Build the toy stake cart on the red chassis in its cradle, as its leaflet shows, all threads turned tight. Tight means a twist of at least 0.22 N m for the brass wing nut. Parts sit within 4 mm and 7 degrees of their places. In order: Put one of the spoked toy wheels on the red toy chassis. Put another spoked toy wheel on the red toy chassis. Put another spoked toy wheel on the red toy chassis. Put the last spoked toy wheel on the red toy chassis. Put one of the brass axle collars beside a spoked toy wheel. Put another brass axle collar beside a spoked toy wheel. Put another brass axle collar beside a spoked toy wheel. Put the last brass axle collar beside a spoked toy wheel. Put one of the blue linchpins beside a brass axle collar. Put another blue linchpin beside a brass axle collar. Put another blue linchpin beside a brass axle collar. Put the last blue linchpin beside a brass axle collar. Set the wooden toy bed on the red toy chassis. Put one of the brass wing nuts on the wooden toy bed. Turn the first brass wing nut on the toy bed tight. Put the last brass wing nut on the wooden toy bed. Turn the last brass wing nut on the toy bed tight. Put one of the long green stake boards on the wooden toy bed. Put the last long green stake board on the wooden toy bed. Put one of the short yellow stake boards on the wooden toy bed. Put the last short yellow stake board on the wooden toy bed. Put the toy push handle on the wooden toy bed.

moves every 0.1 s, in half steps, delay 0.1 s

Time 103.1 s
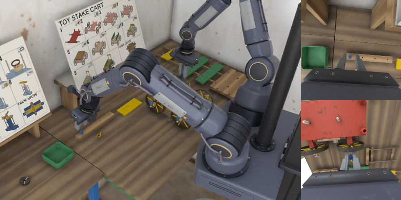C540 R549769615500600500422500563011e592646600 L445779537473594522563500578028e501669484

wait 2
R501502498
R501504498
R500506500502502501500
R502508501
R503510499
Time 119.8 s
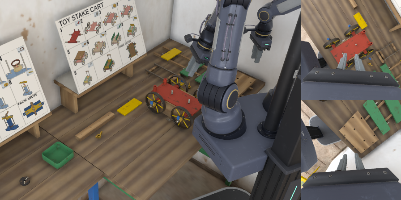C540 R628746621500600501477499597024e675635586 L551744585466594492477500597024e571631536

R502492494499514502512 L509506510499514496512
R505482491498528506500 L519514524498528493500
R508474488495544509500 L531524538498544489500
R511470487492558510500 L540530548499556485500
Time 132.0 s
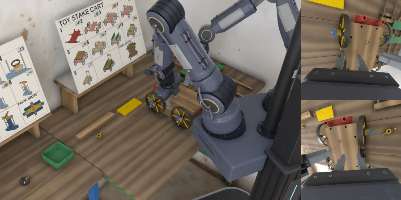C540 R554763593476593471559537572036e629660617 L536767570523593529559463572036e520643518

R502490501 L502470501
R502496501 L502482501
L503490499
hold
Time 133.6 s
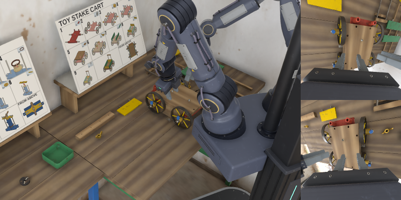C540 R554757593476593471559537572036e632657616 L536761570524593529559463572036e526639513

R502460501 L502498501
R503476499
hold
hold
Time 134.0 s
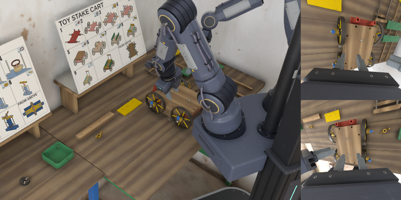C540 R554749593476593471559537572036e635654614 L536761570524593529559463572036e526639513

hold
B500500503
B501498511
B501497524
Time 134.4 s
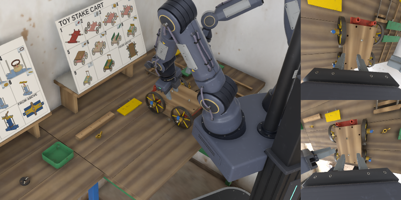C540 R554748593476593471558537572036e635654614 L536761570524593529558463572036e526639513

R503498499 B502495538
B502494549
B503493558
B503492569
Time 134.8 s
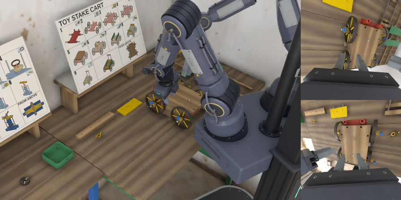C540 R548748586480593469550537578036e628654617 L532761561520593531549463579036e529639505

B504491574
B504490578
B504490578
B504490577
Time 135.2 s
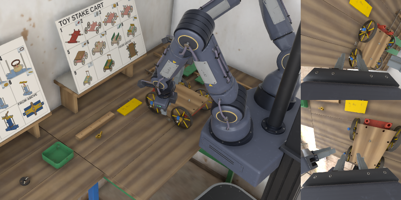C540 R538748572487593465531537587036e610654619 L528761545513593535531463587036e537639489

B504491575
B504492570
B503493562
B502493551
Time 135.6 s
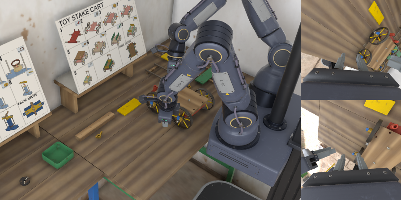C540 R532748557495593463513537592036e592654618 L528761528505593537512463592036e548639476

B502495540
B501497527
B501498514
hold
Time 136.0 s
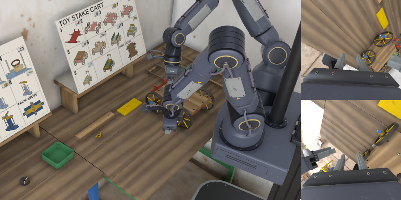C540 R530748550499593463503537593036e582654616 L529761520501593537503463593036e556639469

L504498501
hold
hold
R523498512502502501520 L481506506497504501520
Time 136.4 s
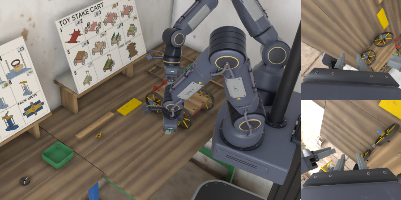C540 R530748550499593463503537593036e582654616 L530761520501593537502463593036e557639469

R546498527506502500500 L457514513493510502500
R567498545509504499500 L432524519488516504500
R581500558511506498500 L416530523485520505500
R589504574513506498500 L403536528483524505500
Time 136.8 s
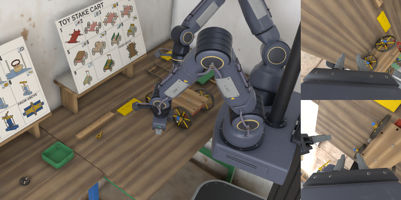C540 R540748556498594467505533594040e588650617 L519764523502595532511468594036e549642472

R585510585515506499500 L397536527483524507500
R569520594516506497500 L398536526483524507500
R557528603516506497500 L395536527483524507500
R546534605516506497500 L398536526483524507500
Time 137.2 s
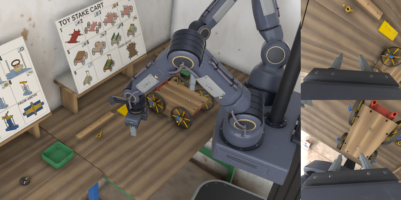C540 R556751574498597477510523597056e603642621 L497772529504598519529480594056e532651484

R541536606516506497500 L398534526483524507500
R533544605516506497500 L400534526485524507500
R523552603515506499500e497516527 L402532525485522505500
R510564599513506498500 L416528521487520506500
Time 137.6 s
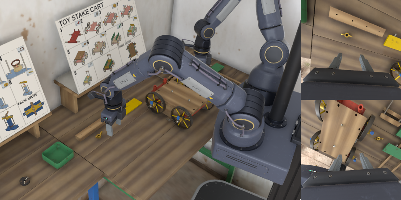C540 R563760596499599488514512598056e610642624 L476780534502600507545493589056e520664495

R499570593511506500500 L437520516490514505500
R492574590511504500500 L459512509492510504500
R488570583511504500500 L479506505
R488562570509504499500 L490502503499502502500
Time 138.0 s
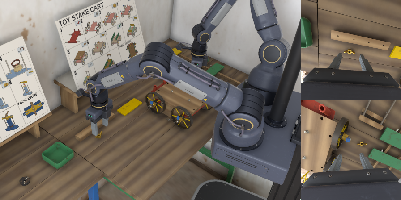C540 R562775616500600495518505598056e604648631 L463784537500600500554500584056e514675503

R490548552506504500500
R493530533506502500500
R495516520
R497506508
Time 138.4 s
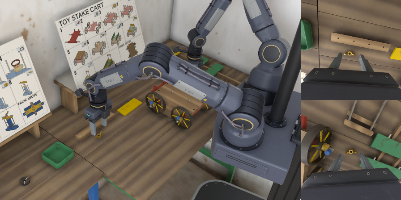C540 R561784626500600500520500598056e596655634 L463784538500600500554500584056e513676504

L503498499
hold
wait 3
L501498498
R501498498
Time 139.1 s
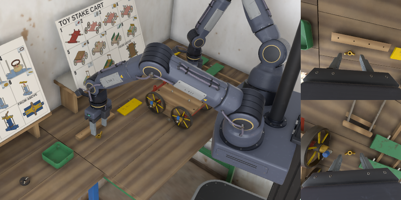C540 R560785626500600500520500598056e595656635 L463784538500600500554500584056e514676504

hold
hold
hold
L501506496
L501516496
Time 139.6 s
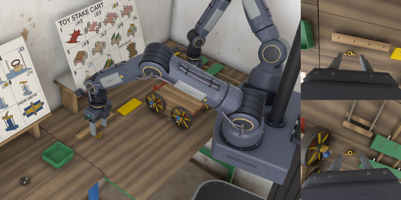C540 R560784626500600500520500598056e595656634 L463784537500600500554500584056e514676504

L501528496500502500500
L501532496
L501530496
L503522497
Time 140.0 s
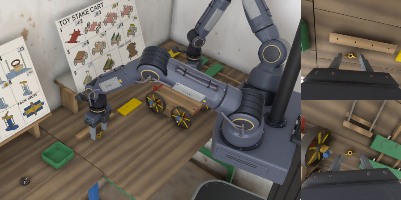C540 R560784626500600500520500598056e595656634 L463790537500600500555500584056e512679504

L503514497
L503508499
hold
hold
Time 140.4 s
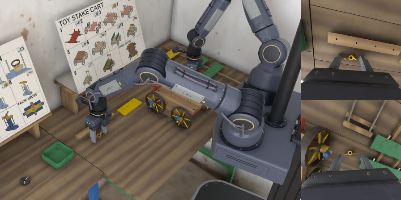C540 R560784626500600500520500598056e595656634 L463793536500600500555500584056e511681505

L501498498500500500460
L501498498500500500460
L503498499500500500460
L502498501
L502498501499500502460
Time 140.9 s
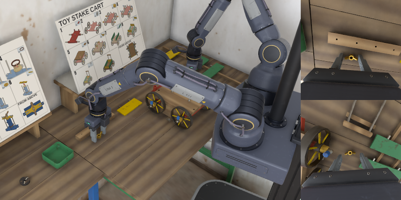C540 R560784626500600500520500598056e595656634 L463794536500600500555500584041e511681505

hold
L503496499
L503486499
L503472499
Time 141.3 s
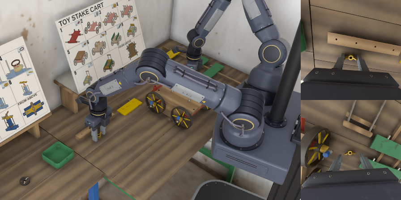C540 R560784626500600500520500598056e595656634 L463793536500600500555501584039e511681505

L509450505
L519434513501502498500
L536418525
L551414535500502500500
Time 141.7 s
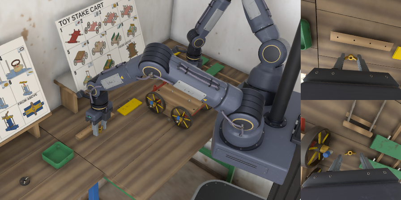C540 R560784626500600500520500598056e595656634 L464784538500600500555500584039e514674504

L560410540500502500500
L564414542e542442500
L566424547501502498500
L573432551500504500500
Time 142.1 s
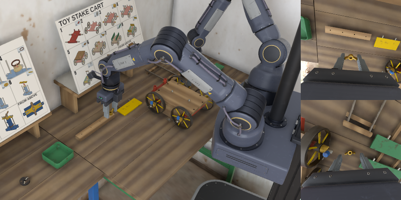C540 R560784626500600500520500598056e595656634 L476766546500600500556500583039e523660504

L582452556500504500500
L590466563500504500500
L592480564
L592486564501504498500
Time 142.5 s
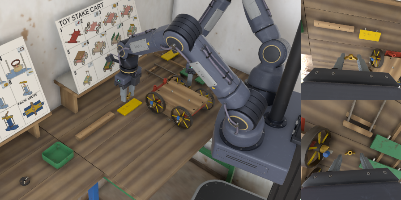C540 R560784626500600500520500598056e595656634 L492756557499600500558500581039e532651507

L591492562501504498500
L594496565500504500500
L592510564500504500500
L590522563500504500500
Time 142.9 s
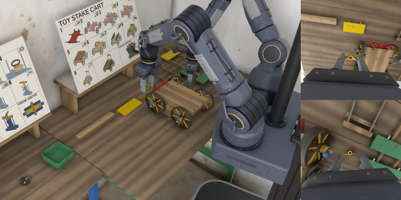C540 R560784626500600500520500598056e595656634 L511754571500600500560500580039e539647515

L587536560501504498500
L580538556500504500500
L565536544
L550528532502502501500
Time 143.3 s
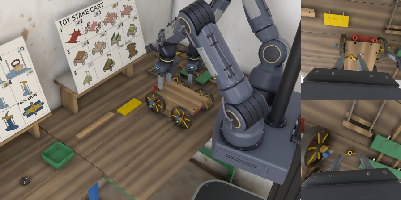C540 R560784626500600500520500598056e595656634 L529761584500600499563501578039e543649527

L533520520
L519512511
L509504503
L504500499
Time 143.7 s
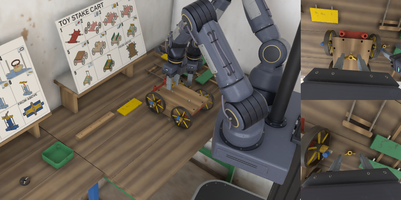C540 R560784626500600500520500598056e595656634 L537765589499600500563500577039e546651534

hold
hold
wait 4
L499498497
hold
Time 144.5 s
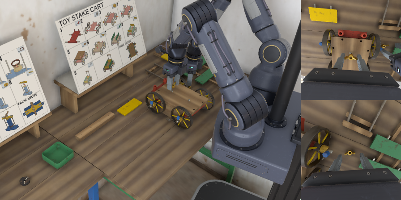C540 R560784626500600500520500598056e595656634 L537766589500600500563500577039e546651534

hold
hold
L501508496
L501516496499498497500
L501520496
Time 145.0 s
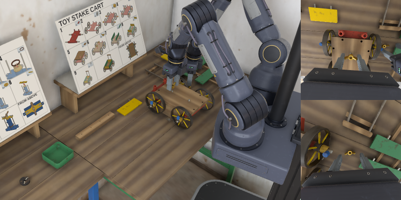C540 R560784626500600500520500598056e595656634 L537767589500600500563500577039e546652534

L501518496
L501514496500504500500
L501508498500514500500
L499504496500540500500
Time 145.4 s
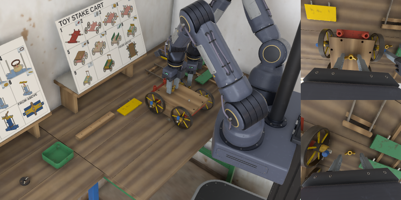C540 R560784626500600500520500598056e595656634 L537770589501600499564500577039e544654536

L499504496500564500500
L499504496500578500500e465518484
L499504496500580500500
L499504496500582500500
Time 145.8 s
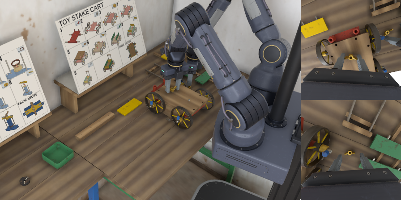C540 R560785626500600500520500598056e595656634 L537770589500600499591500541039e540656534

L499504496500580500500
L499504496500580500500
L499504496501582498500
L499504496501582498500
